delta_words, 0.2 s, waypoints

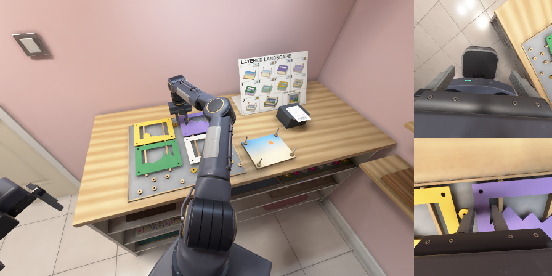R -134 663 725, 0 100 0, 96 0 27, 33. L -361 401 104, 0 100 0, 43 0 90, 110. Base. Head -64 48. Camera 692, 0 74 67, 100 0 0

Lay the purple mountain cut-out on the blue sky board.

R right 0 close 33 L right 0 tipaway 0 E501500
